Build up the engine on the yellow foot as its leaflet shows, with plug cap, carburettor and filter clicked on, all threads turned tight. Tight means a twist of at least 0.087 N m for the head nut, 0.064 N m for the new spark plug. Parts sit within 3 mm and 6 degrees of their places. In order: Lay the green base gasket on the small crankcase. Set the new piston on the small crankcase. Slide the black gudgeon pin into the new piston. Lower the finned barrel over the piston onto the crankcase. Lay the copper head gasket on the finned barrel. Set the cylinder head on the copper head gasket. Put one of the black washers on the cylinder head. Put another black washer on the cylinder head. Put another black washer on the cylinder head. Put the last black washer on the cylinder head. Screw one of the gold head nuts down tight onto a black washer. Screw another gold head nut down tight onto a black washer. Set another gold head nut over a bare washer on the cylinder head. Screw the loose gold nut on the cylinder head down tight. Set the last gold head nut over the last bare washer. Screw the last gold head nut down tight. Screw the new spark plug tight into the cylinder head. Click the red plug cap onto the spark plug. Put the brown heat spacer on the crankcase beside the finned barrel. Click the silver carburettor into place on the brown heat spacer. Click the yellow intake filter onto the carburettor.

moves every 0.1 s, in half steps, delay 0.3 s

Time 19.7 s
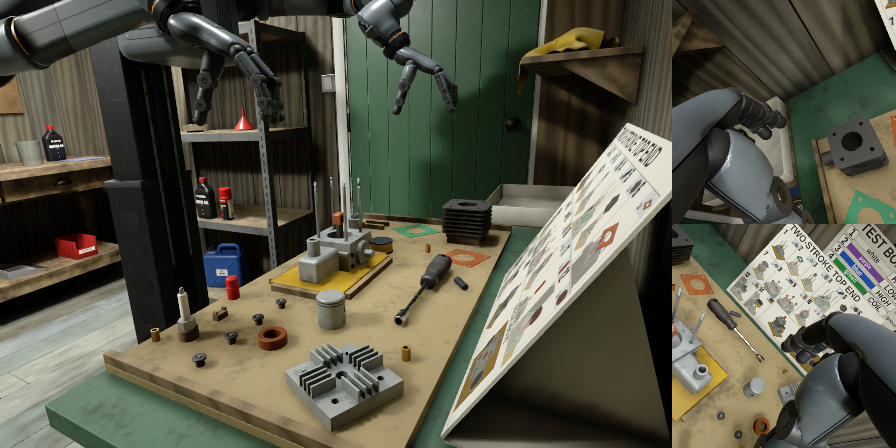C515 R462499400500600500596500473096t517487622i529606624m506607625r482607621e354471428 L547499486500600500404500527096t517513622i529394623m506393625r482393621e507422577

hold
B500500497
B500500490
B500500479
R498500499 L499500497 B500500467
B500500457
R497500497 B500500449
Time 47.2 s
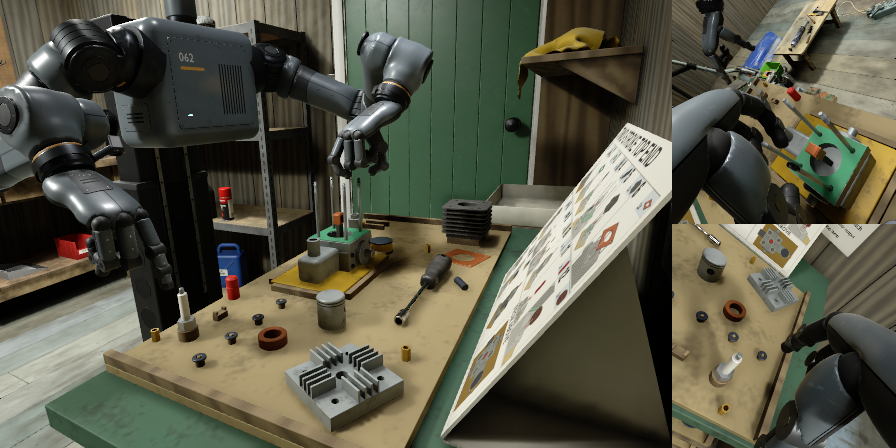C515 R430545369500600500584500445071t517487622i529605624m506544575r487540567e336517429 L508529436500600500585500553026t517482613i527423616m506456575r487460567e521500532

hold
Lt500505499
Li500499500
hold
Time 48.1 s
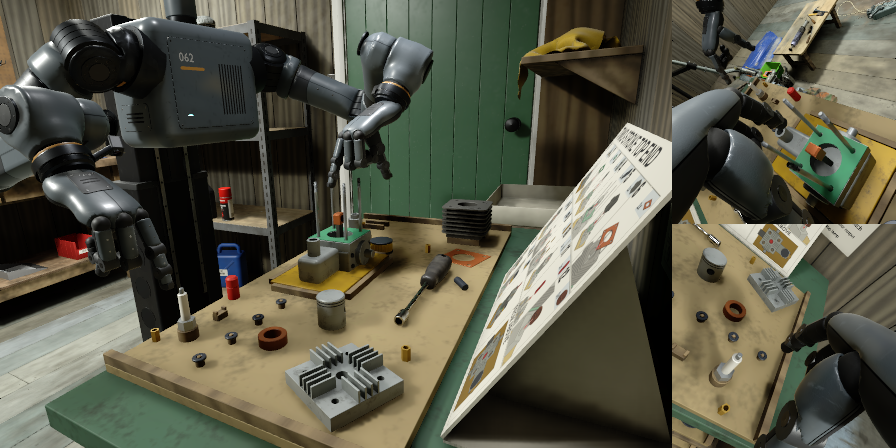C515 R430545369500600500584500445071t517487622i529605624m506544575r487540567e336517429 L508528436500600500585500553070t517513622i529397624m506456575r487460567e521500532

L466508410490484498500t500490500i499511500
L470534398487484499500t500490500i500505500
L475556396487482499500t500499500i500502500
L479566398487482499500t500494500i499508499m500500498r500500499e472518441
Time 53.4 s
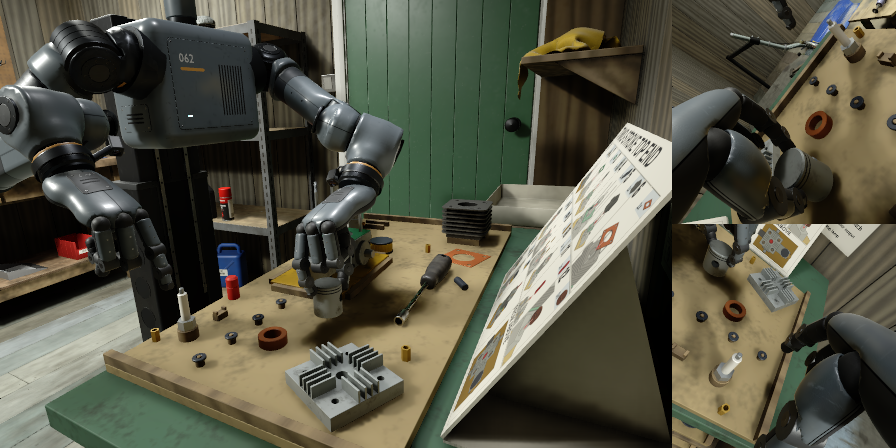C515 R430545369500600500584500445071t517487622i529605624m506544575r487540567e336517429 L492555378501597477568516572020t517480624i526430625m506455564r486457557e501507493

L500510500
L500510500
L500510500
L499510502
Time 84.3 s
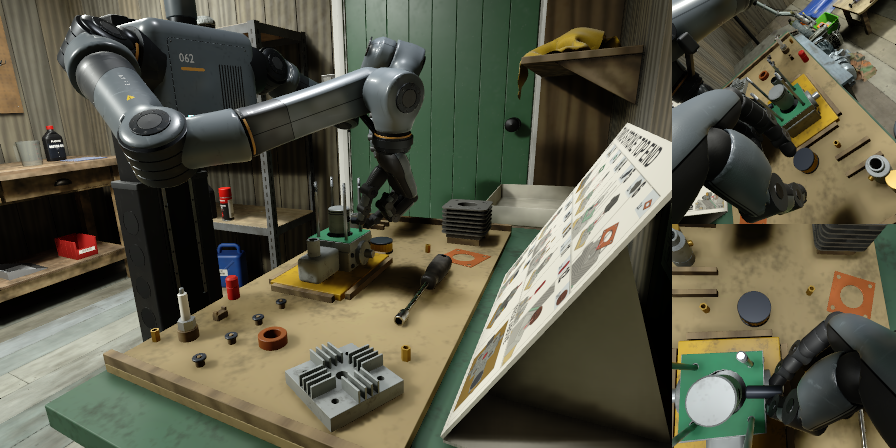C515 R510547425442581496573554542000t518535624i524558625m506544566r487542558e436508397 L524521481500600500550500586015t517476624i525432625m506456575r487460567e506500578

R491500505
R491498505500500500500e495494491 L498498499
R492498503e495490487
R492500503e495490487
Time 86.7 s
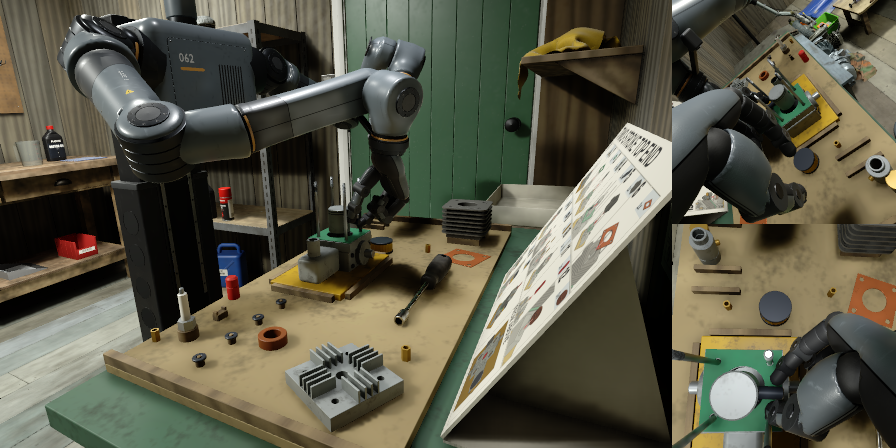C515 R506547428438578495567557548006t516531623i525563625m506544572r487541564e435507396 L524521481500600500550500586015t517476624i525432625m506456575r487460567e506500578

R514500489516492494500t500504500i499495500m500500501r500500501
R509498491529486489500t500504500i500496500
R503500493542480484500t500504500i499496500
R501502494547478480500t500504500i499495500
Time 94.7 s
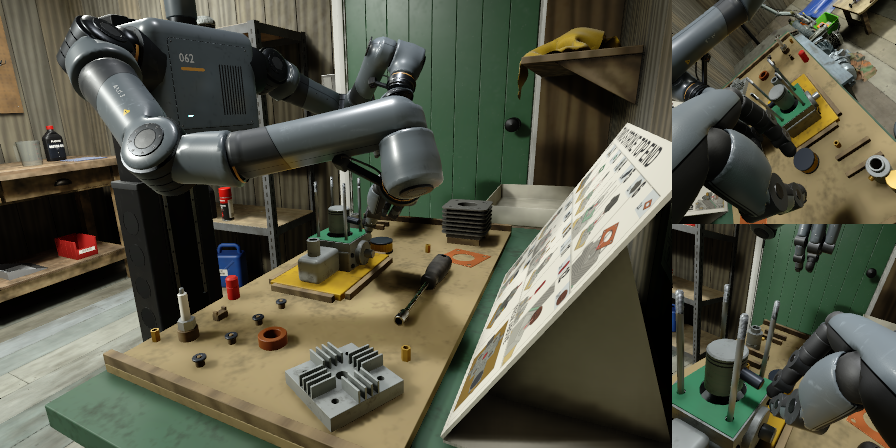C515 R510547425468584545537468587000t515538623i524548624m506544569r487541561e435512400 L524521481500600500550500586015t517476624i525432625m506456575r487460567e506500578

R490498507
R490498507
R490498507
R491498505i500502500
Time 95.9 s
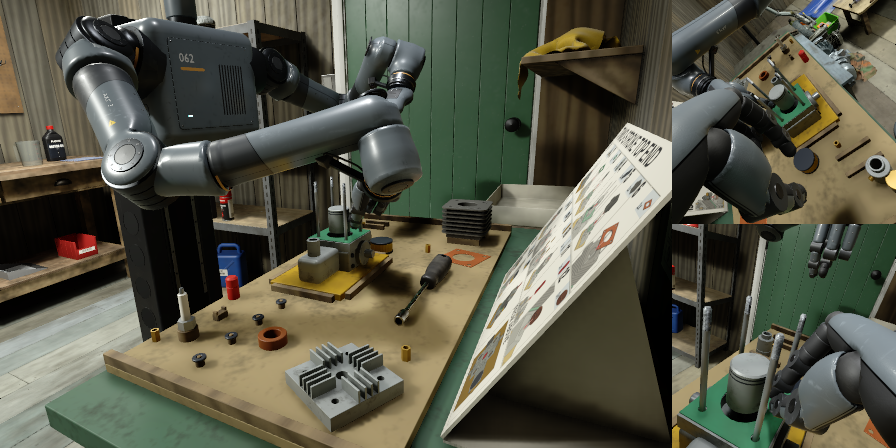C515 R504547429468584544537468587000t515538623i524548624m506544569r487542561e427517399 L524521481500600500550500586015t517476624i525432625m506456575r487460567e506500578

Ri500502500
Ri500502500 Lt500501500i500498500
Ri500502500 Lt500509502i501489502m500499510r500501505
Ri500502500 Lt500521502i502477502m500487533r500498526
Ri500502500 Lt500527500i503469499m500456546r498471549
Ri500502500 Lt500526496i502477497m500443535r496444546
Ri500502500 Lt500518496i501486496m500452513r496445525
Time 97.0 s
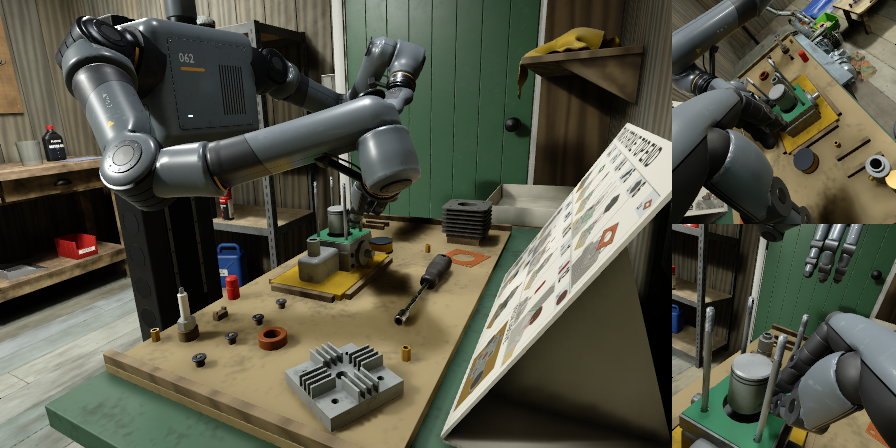C515 R504547429468584545537468587000t515538623i524548624m506544569r487542561e427517399 L524521481500600500550500586093t517509623i529398625m506401625r484411623e506500578

R510498493i500502500 L507504494t500489502i499509500m500512500r501511500
R516490485498500499500i500502500 L516510490503500499500t500488502i499509500m500512500
R520480470495502498500i500502500 L525518483505500498500t500489501i499506499m500511500r501511500
R507466451489504495500i500502500 L532522477506500496500i499507499m500512500r501511500
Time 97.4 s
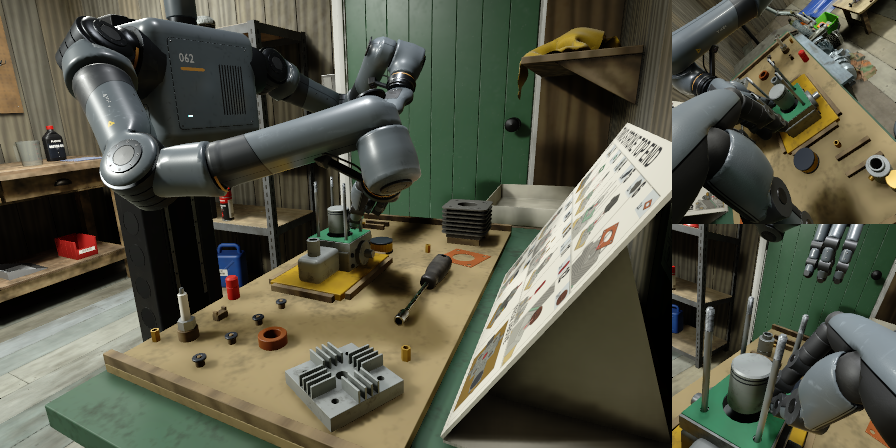C515 R505546428468584545537468587000t515538623i524548624m506544569r487542561e428517399 L525521481501600500550499586095t517511623i528402626m506397625r483400621e507500578

R483450431484506493500i500502500 L535522476507500494500i499509500m500512500r501511500
R456444418478508490500i500502500 L535522476507500494500t500496498i499509499m500512499r501511500
R433448416475508487500i500502500e419486445 L533522476507500494500t500493499i499510500m500510500r500505500
R417460418475508487500i500502500 L535522476507500494500t500491500i500504500m500505500r500505500
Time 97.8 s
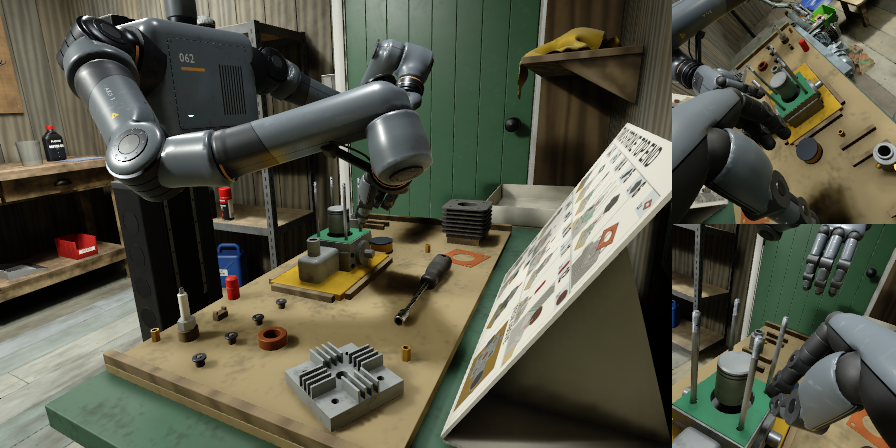C515 R508542422470586542538471588000t515538623i524548624m506544569r487542561e430513397 L530525478502600503550496586070t517497625i527411625m506411625r484413621e510500574

R407468420475510487500i500502500e387474448 L537522477507500494500t500489500i500505500m500503500r500504500
R403474425477510487500i500502500e379466456 L537522477507500494500t500499500i500502500m500501500
R400476426477510487500i500502500 L536522475506500496500t500497500i500505500m500503500
R404474427477510487500i500502500 L536524475506500496500t500497500i500502500m500501500
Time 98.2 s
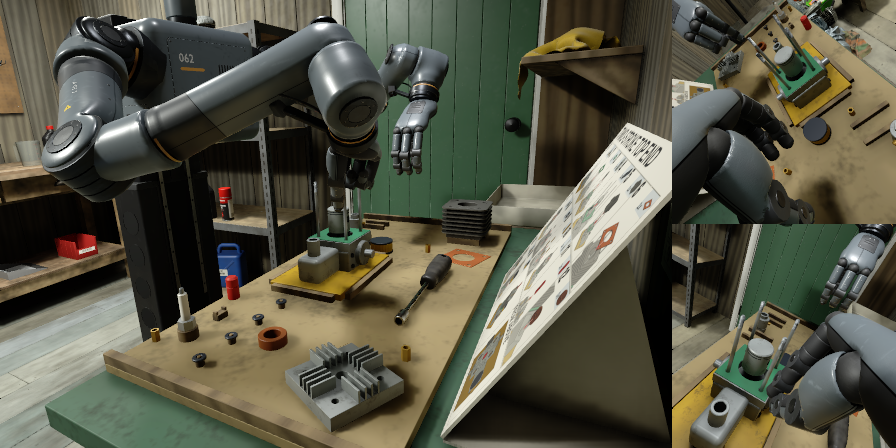C515 R495532404481594527541483589000t515538623i524548624m506544569r487542561e413511386 L538530473505599509550489586051t517491624i526422625m506424625r485423621e514501566

R412470429478508486500i500502500 L537524477507500494500t500495500
R433470441482506487500i500502500 L537524477507500494500t500499500
R458476457488506492500i500502500 L537524477507500494500t500496499i500502499m500501499
R479484473495504498500i500502500 L537524477507500494500t500497500i500500499m500499500
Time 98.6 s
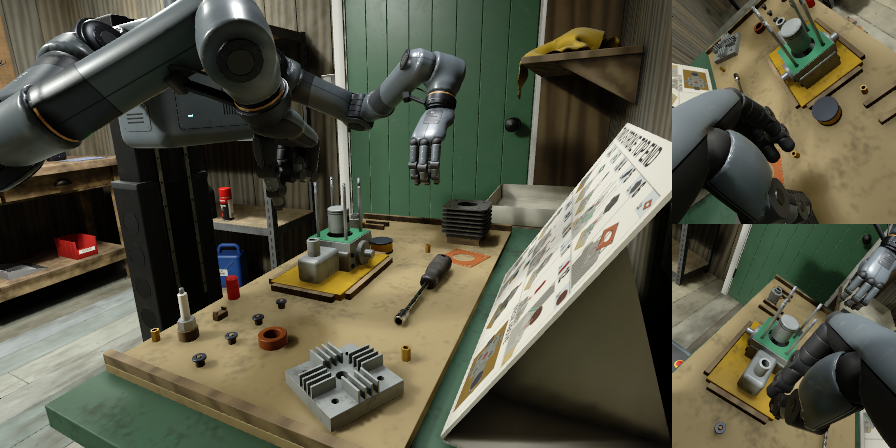C515 R472525385494600508548496588000t515538623i524548624m506544569r487542561e382503380 L547535467508599515550483585041t517484624i526426625m506426625r485426621e518501555

Rt500503499i500502500 L538524475505500494500t500498500i500499500m500499500
Ri500502500 L538522475505500494500
R500500500i500502500 L534522478506500496500
Rt501503499i500502500 L528518482506500496500
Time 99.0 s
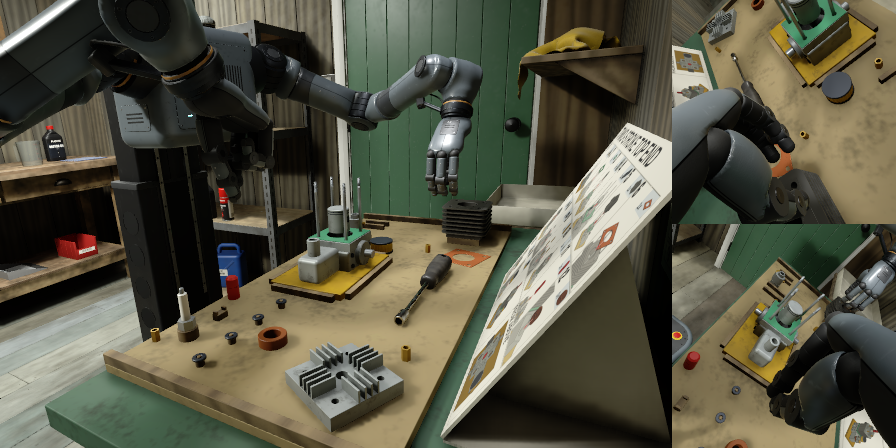C515 R464521377500600500551500586000t515538623i524548624m506544569r487542561e375500380 L555540462512597521549476584038t517481624i526427624m506426624r485426621e520500546

Ri500502500 L519512487
Ri500502500 L511506494502500496500
Ri500502500
Ri500502500
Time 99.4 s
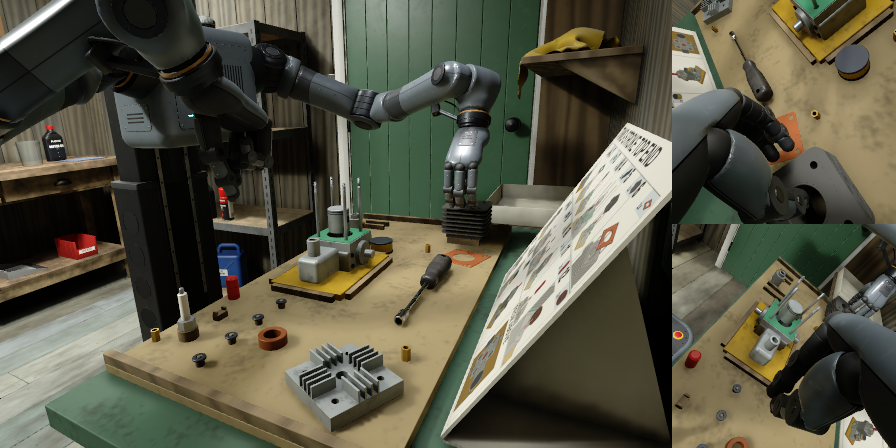C515 R464521377500600500551500586000t514538623i524548624m506544569r487542561e376500380 L562545458514596525548471583038t517481624i526426625m506426624r485426621e521499538

Ri500502500 L500498500
Ri500502500
Ri500502500 L500506500
Ri500502500 L500516500
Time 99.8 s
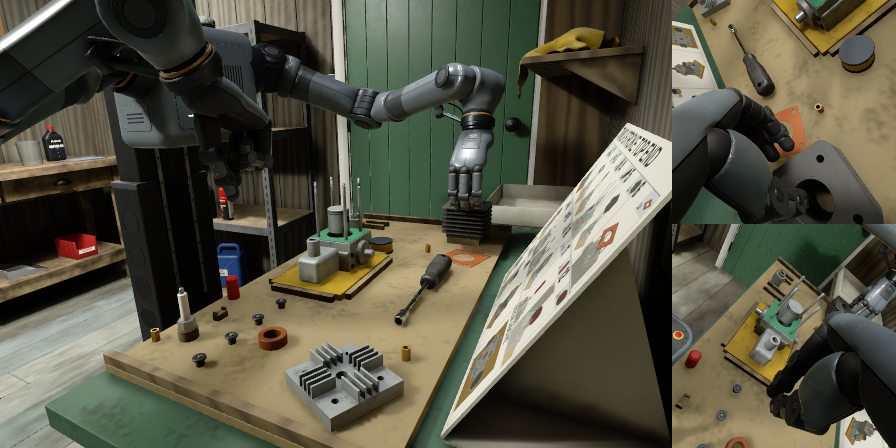C515 R464521377500600500551500586000t514538623i524548624m506544569r487542561e376500380 L563545458515596525548470583038t517481624i526426625m506426624r485426621e521499537

Ri500502500 L500524500
Ri500502500 L500528500
Ri500502500 L498528499
Ri500502500 L498524499
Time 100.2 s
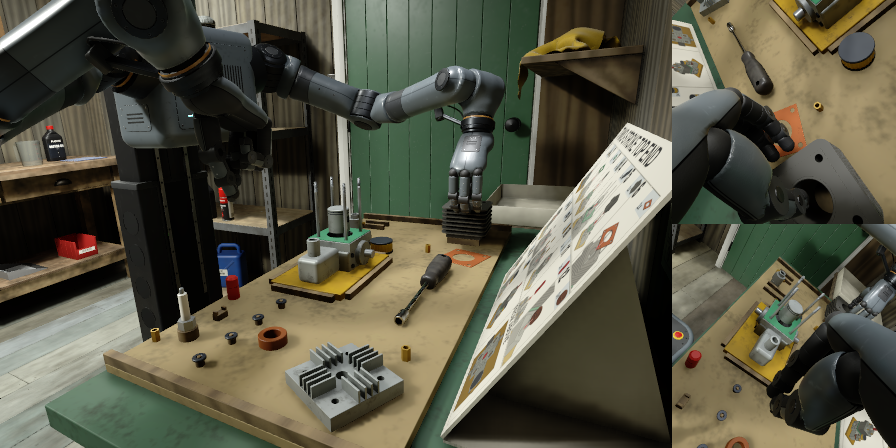C515 R464521377500600500551500586000t514538623i524548624m506544569r487542561e376500380 L563548457515596525548470583038t517481624i526426625m506426624r485426621e521500537

R500500500i500502500 L500514500
Ri500502500
Ri500502500
Ri500502500 Lt500497500i500502500m500502500r500504500
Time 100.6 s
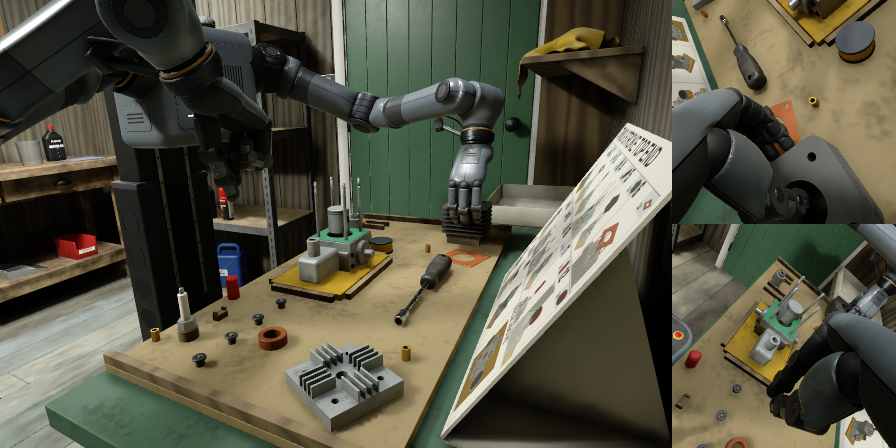C515 R464521377500600500551500586000t514538623i524548624m506544569r487542561e376500380 L563553457515596525548470583038t517481624i526426625m506426624r485426621e520502537

Ri500502500 Lt500495500i500505500m500504500r501506500
Ri500502500 Lt500495500m500504500r501506500
Ri500502500 Lt500496500i500505500m500504500r501506500
Ri500502500 Lt500496500i500505500m500504500r501506500
Ri500502500 Lt500496500i500505500m500504500r500501499
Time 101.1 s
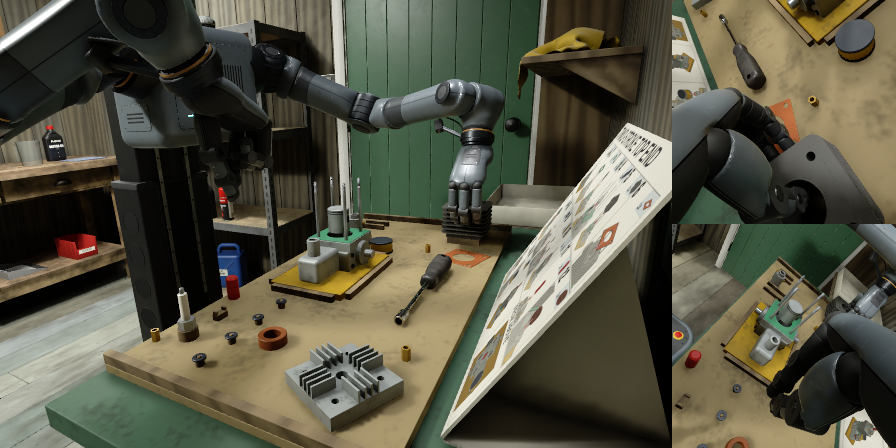C515 R464521377500600500551500586000t514538623i524548624m506544569r487542561e376500380 L563553457515596525548470583034t517478624i526428625m506428624r485430621e520502537

Ri500502500 Lt500501500i500499500m500504500
Ri500502500 Lt500501500i500499500m500502500
Ri500502500 Lt501483495i499510497m500504498r500502500
Ri500502500 Lt503466487i498520493m500509496r500504499
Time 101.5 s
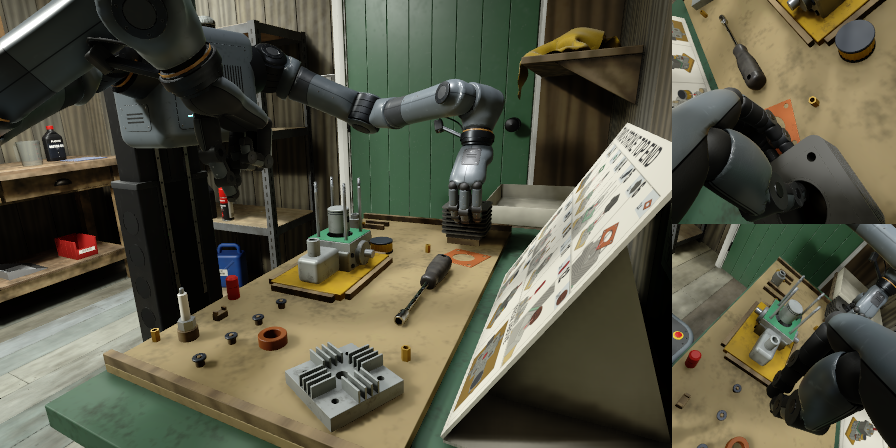C515 R464521377500600500551500586000t514538623i524548624m506544569r487542561e376500380 L563553457515596525548471583026t517475624i525432625m506433625r486434621e520502536

Ri500502500 Lt506456479i498526490m500513495r500506498
Ri500502500 Lt506458479r500507498
Ri500502500 L500500500500500500500r500506498
Ri500502500
hold
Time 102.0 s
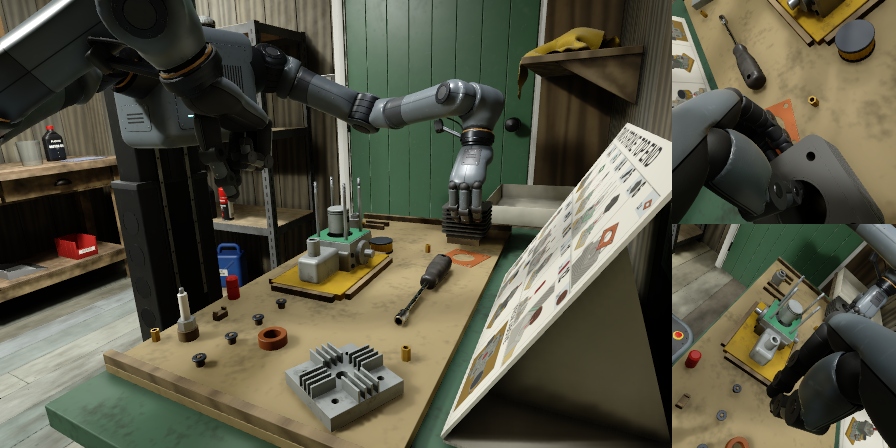C515 R464521377500600500551500586000t514538623i524548624m506544569r487542561e376500380 L563553457515596525548471583021t516472623i525434624m506434624r486435621e520502537

hold
L500496500
L500492500
L500486500
R499498502498500499500 L498478499
R497498501 L498468499
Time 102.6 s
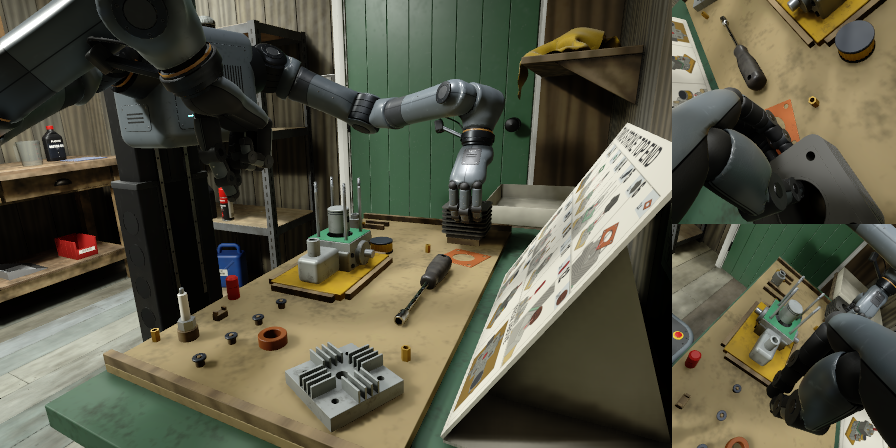C515 R464521377500600500551500586000t514538623i524548624m506544569r487542561e376500380 L563553457515596524548471583021t516471623i525434624m506434624r486435620e520502537

L495462498
L484454493
L467440485
L451432478
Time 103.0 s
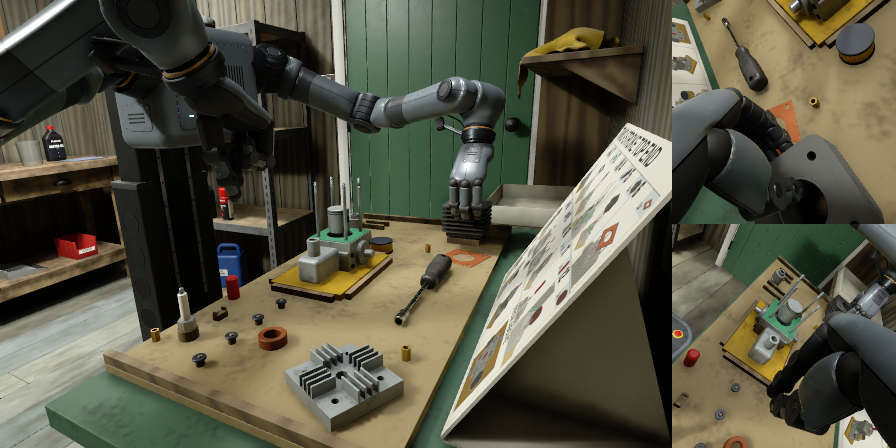C515 R465521377500600500551501586000t514538623i524548624m506544569r487542561e376500380 L563551457514596524549472583021t517471623i525434625m506433624r486435620e520501537

Rt501504499 L439430474
L434434472
Ri500501500 L436434473e506486492
L435436470e507484484
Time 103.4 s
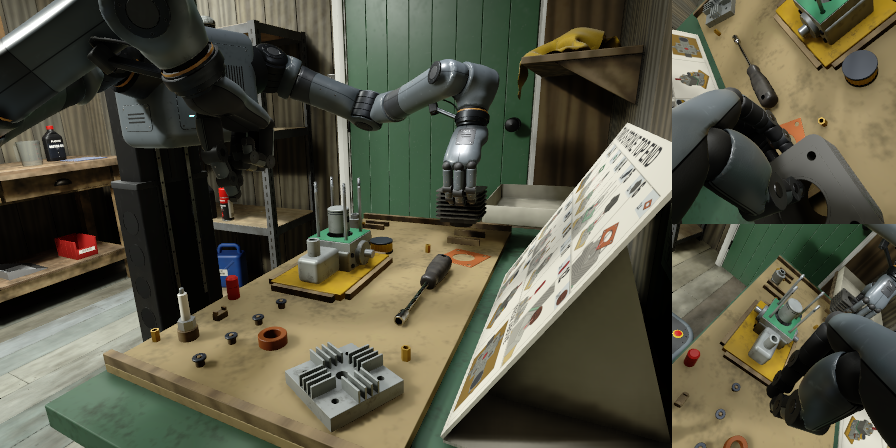C515 R465521377500600500551501586000t514538623i524548624m506544569r487542561e376500380 L556540454514596524548472583021t517471623i525434625m506433624r486435620e521499538

Rt501503499 L435436470e507484481
Ri500502500 L433436469e505486474
Ri500502500 L430436470e505484474
Ri500502500 L430438470e505484469
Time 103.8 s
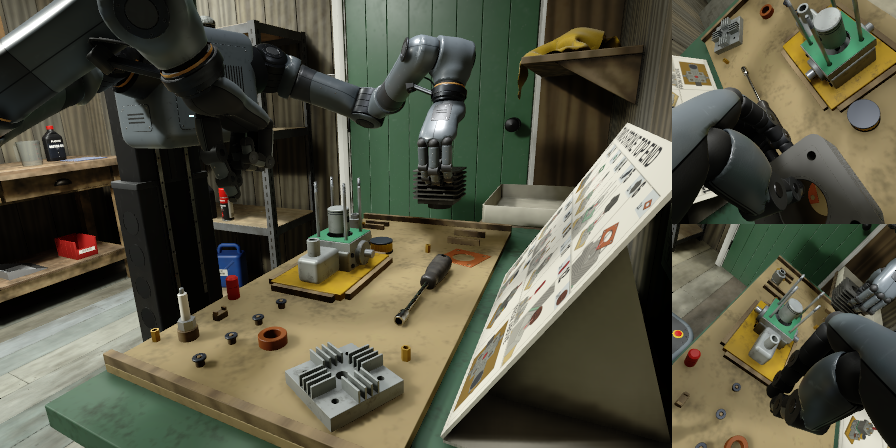C515 R465521377500600500551501586000t514538623i524548624m506544569r487542561e376500380 L544530449515596524548472583021t517471623i525434625m506433624r486435620e522498537

Ri500502500 L430442470e504484467
Ri500502500 L429444468e502482461
Ri500502500 L427446467e501482459
Ri500502500 L426450469e500482456
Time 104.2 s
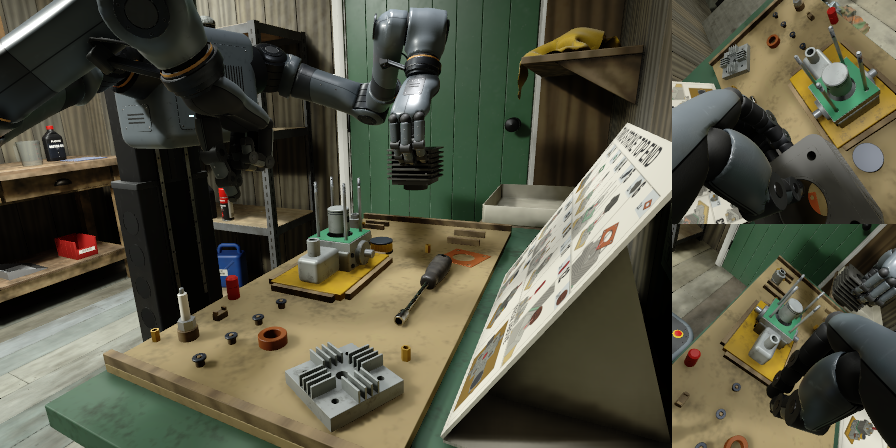C515 R465521377500600500551501586000t514538623i524548624m506544569r487542561e376500380 L530518442515596524548472583021t517471623i525434625m506433624r486435620e523496532

Ri500502500 L423456467e497486454
Ri500502500 L421464466e495486454
Ri500502500 L421476466e492490455
Ri500502500 L427496471e491496463
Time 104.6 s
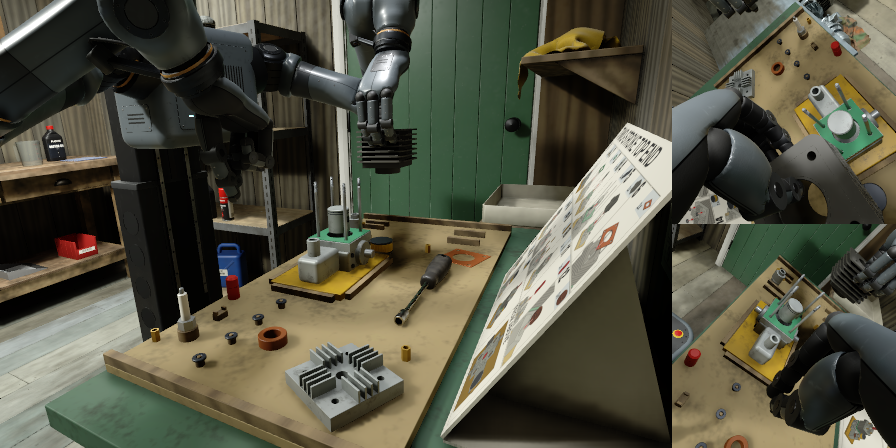C515 R464521377500600500551500586000t514538623i524548624m506544569r487542561e376500380 L513508435515596524548472583021t517471623i525434625m506433624r486435620e523492521

Ri500502500 L437514475
Ri500502500 L455520484
Ri500502500 L473516492
Ri500502500 L490504498
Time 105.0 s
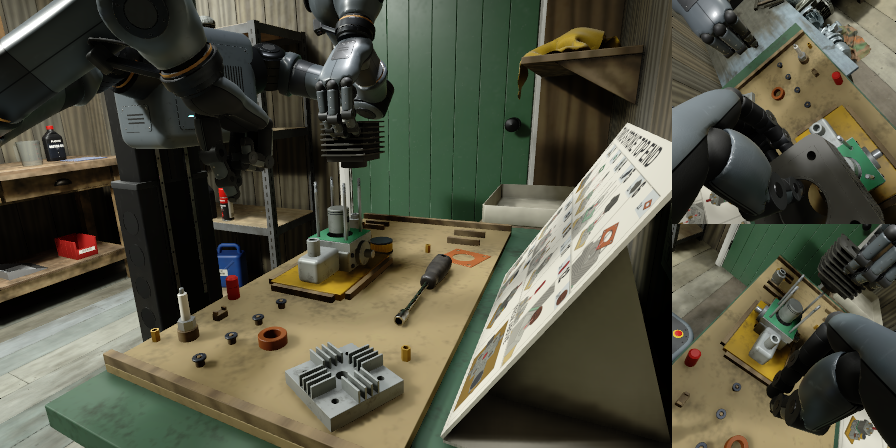C515 R464521377500600499551500586000t514538623i524548624m506544569r487542561e376500380 L497507428515596524548472583021t517471623i525434625m506433624r486435620e520492514

Ri500502500
Ri500502500 L497490501
Ri500502500
Ri500502500
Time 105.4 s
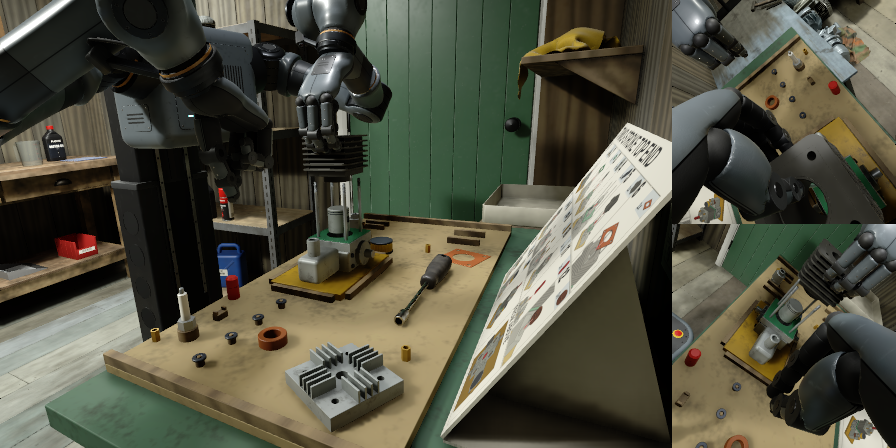C515 R464521377500600500551500586000t514538623i524548624m506544569r487542561e376500380 L493511426514596524548472583021t517471623i525434625m506433624r486435620e520494513

Ri500502500
Ri500502500 L497488503503502497500
Ri500502500
Ri500502500
Ri500502500
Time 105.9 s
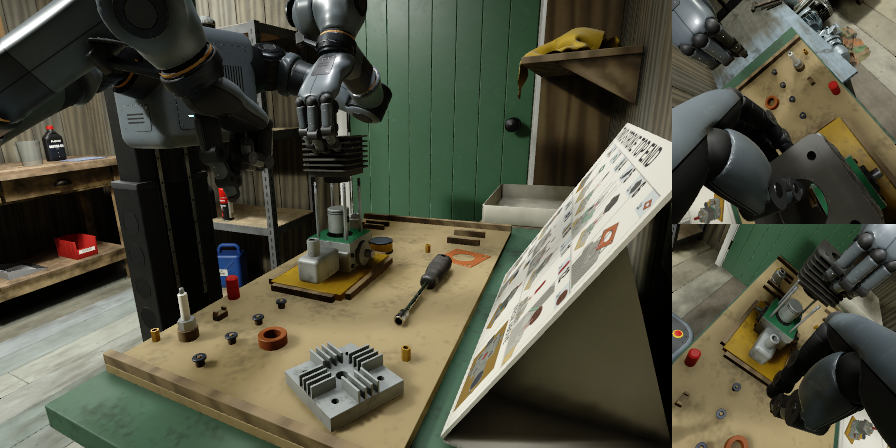C515 R464521377500600500551500586000t514538623i524548624m506544569r487542561e376500380 L493511426514596524548472583021t517471623i525434625m506433624r486435620e519494513

Ri500502500
Ri500502500
Ri500502500 L497492501505500498500
Ri500502500 L497496501
Ri500502500 L497498501505500498500
Ri500502500 L497498501505500498500
Ri500502500 L496500500504500500500
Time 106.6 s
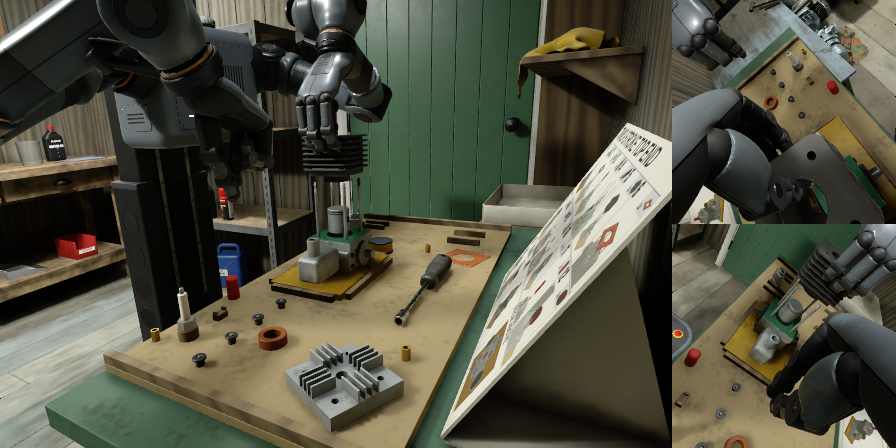C515 R464521377500600500551500586000t514538623i524548624m506544569r487542561e376500380 L493511426515596525549471582021t517471623i525434625m506433624r486435620e519494512

Ri500502500 L496500500
Ri500502500 L497502501
Ri500502500 L497500501503502497500
Ri500502500 L497502501
